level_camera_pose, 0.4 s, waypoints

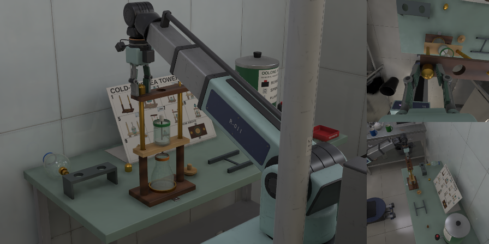R -130 413 1476, 0 100 0, 67 0 75, 38. Base. Camera 791, 0 33 94, 100 0 0
R468603619500600500567500575038 B500500500

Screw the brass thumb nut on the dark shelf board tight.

R468603619500600500496500600038
